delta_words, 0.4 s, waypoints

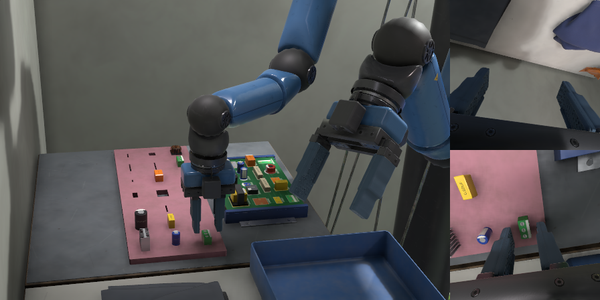R -13 649 1102, 1 100 0, 98 -1 21, 32. L 143 385 729, -43 73 -53, 60 -20 -77, 94. Base. Camera 700, 1 41 91, 100 -3 0

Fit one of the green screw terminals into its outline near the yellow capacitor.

R left 1 down 22 ccw 1 tipleft 1 L right 0 tipaway 0 B500500500
